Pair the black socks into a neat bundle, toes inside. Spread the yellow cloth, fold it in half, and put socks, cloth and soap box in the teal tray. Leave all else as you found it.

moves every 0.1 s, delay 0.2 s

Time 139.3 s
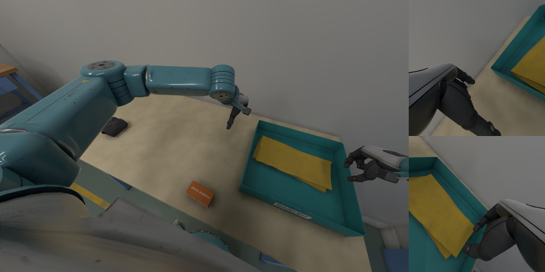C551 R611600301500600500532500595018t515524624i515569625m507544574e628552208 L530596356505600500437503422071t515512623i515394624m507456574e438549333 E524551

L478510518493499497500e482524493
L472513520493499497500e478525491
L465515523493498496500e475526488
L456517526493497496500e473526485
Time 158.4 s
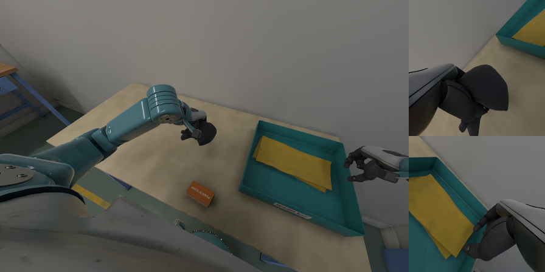C551 R611600301500600500532500595018t515524624i515569625m507544574e628552209 L498599334500600499449499414015t518467623i521437625m504437625e425588313 E524551

L551501474500504499500
L550500475500504499500
L550500475500504500500e548493501
L551501474500504500500e544482507
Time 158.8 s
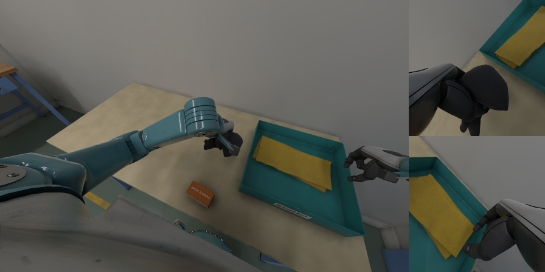C551 R611600301500600500532500595018t515524624i515569625m507544574e628552209 L520599323500600499445500416015t518467623i521437625m504437625e448590314 E524551

L551503475500503499500e541475509
L551506476500503499500e540472507
L549509479e539471504
L545511482e535475499
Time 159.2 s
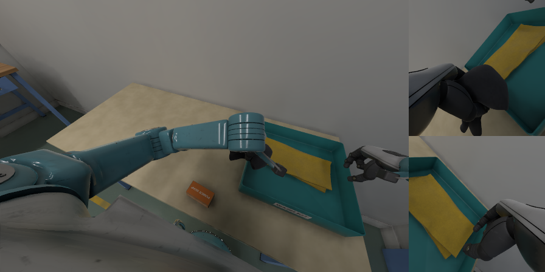C551 R611600301500600500532500595018t515524624i515569625m507544574e628552209 L542600313500600500442500419015t518467623i521437625m504437625e468581317 E524551

L538513486e529481496
L529513490e522485495
L519510494e514489497
L509504498
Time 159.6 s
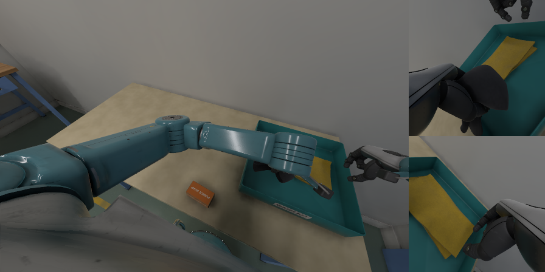C551 R611600301500600500532500595018t515524624i515569625m507544574e628552209 L560605306499600500441500419015t518467623i521437625m504437625e481571316 E524551

hold
L500500500
hold
hold
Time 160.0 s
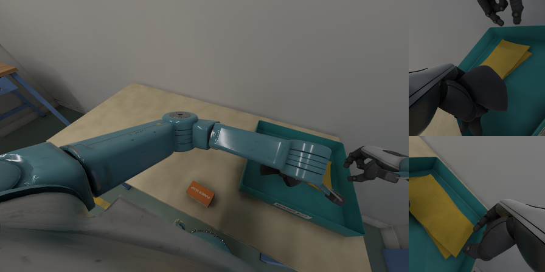C551 R611600301500600500532500595018t515524624i515569625m507544574e628552209 L563607305500600500441500419015t518467623i521437625m504437625e483570315 E524551

hold
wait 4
L499512500e498496503
L498526500e496499503
L499536501e495509498
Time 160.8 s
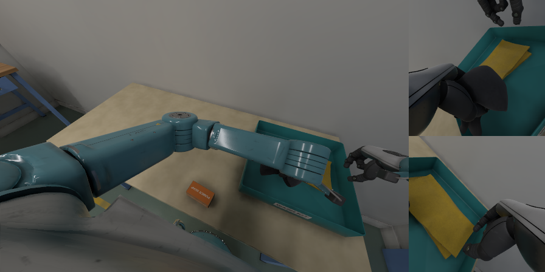C551 R611600301500600500532500595018t515524624i515569625m507544574e628552209 L563609305500600500441500419015t518467623i521437625m504437625e482570316 E524551

L500540500e496518493
L502537498e498521489
L504531498
L505524498
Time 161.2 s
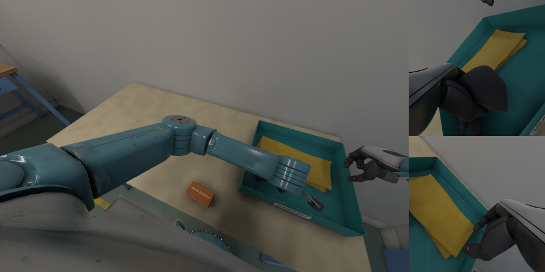C551 R611600301500600500532500595018t515524624i515569625m507544574e628552209 L563625304500600500441500419015t518467623i521437625m504437625e481576313 E524551

L505518498500500500500
L503510498t498494498i499505498m500499500
L501503499t497509501i500492501m500489501
Lt497520501i500483500m500483501
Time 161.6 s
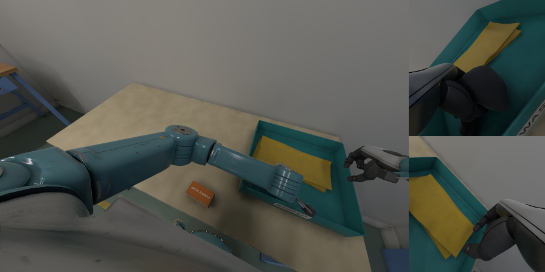C551 R611600301500600500532500595018t515524624i515569625m507544574e628552209 L565633304500600500441500419016t518467623i521436625m504437625e482579310 E524551

Lt497521501i500483500m500483500
Lt498518500i500485499m500490500
Lt499507500i500495500
Lt500501500
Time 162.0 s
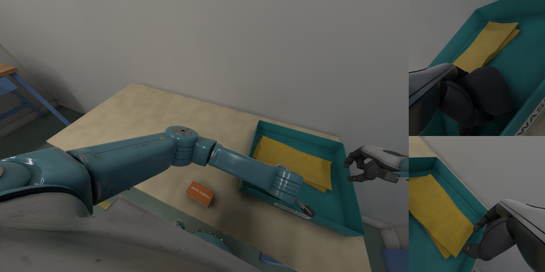C551 R611600301500600500532500595018t515524624i515569625m507544574e628552209 L565633304500600500441500419055t515488625i521418625m504419625e482579310 E524551

Lt501499500i500501500m500499500
Lt501505500i500494500m500493500
Lt500511500i500488500m500488500
Lt500516500i500486500m500483500
Lt500516499i500487500m500484500
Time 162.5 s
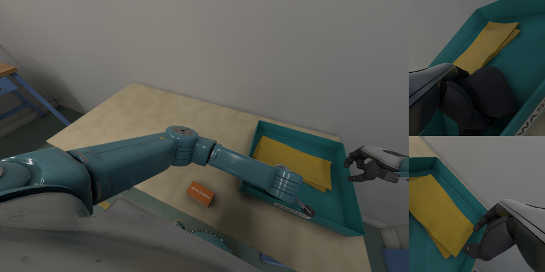C551 R611600301500600500532500595018t515524624i515569625m507544574e628552209 L565633304500600500441500419063t515492625i521414625m504414626e482579310 E524551

hold
Li500494499
hold
hold
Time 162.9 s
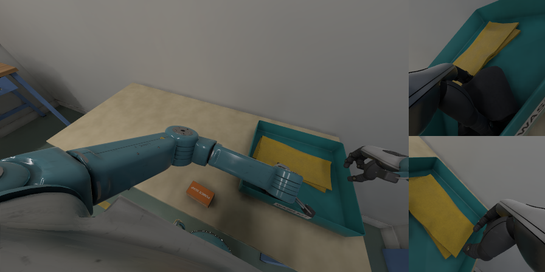C551 R611600301500600500532500595018t515524624i515569625m507544574e628552209 L565633304500600500441500419096t515510624i521398625m504397626e482579310 E524551

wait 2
L500486500
L500470500
L500457500
L499451501e505472514
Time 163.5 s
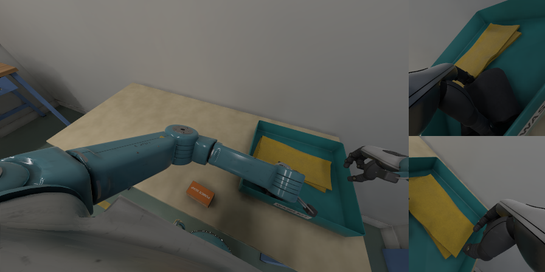C551 R611600301500600500532500595018t515524624i515569625m507544574e628552209 L565627304500600500441500419096t515510624i521397625m504396626e482577311 E524551

L493449504e502462520
L485453508e494458524
L473463513500502500500e479469525
L462474518500504500500e464482525
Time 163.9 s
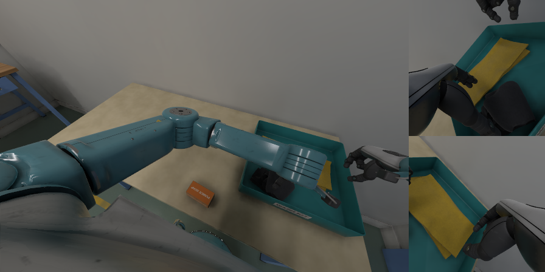C551 R611600301500600500532500595018t515524624i515569625m507544574e628552209 L562606305500600500441500419096t515510624i521397625m504396626e482563319 E524551

L455486521500506500500e452492524
L453494522500507501500
L452498523499507501500
L452499523499507500500
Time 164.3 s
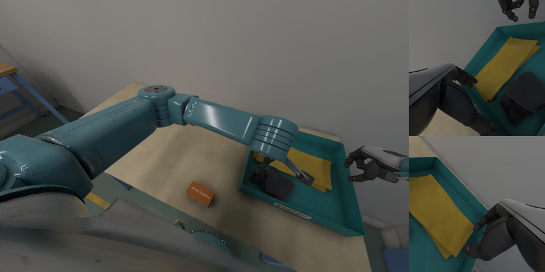C551 R611600301500600500532500595018t515524624i515569625m507544574e628552208 L544598313501600501434501424096t515510624i521397625m504396626e463558329 E524551

L452498523500508500500
L452498523500508500500
L452498522500507500500
L452498522500507500500
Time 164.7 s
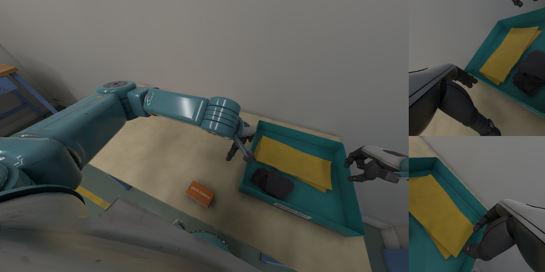C551 R611600301500600500532500595018t515524624i515569625m507544574e628552208 L524597323501600500426501433096t515510624i521397625m504396626e436557331 E524551

L452498523500507500500
L452498523500507500500
L452498522500507500500
L452498522500507500500
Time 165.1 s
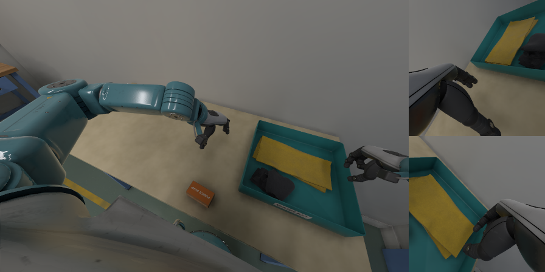C551 R611600301500600500532500595018t515524624i515569625m507544574e628552208 L503596333502600501419502441096t515510624i521397625m504396626e409553324 E524551

L453498523500508500500
L453498523500508500500
L456498521501507500500
L461498518501505500500
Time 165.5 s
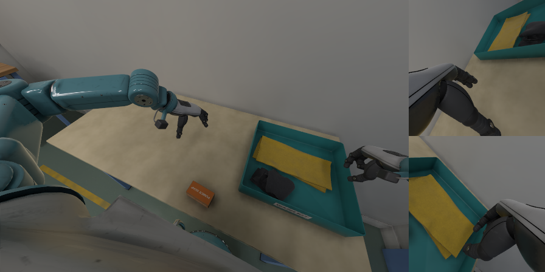C551 R611600301500600500532500595018t515524624i515569625m507544574e628552208 L482595342503600500413502450096t515510624i521397625m504396626e390547311 E524551

L469498515500503501500
L477499511500502501500
L487500506
hold
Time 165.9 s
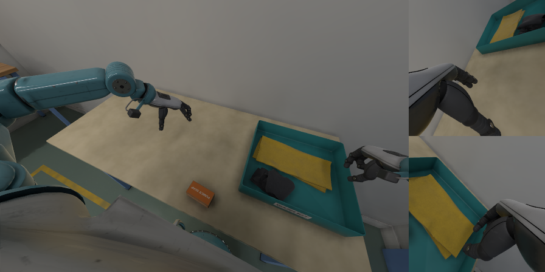C551 R611600301500600500532500595018t515524624i515569625m507544574e628552209 L469594348502600501411503455096t515510624i521397625m504396626e383544303 E524551

hold
hold
R490501500501493500500t500497500i500503500
R479501501502485501500
R474502500502482501500
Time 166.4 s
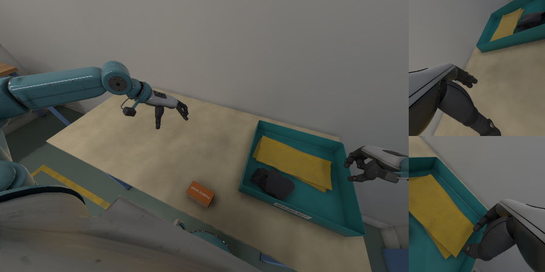C551 R611600301500600500531500595018t515524624i515569625m507544574e628552208 L467595349502600501410502455096t515510624i521397625m504396626e382544303 E524551

R474502500502481501500
R474502500502481501500
R475502501502481501500
R475502501502481501500
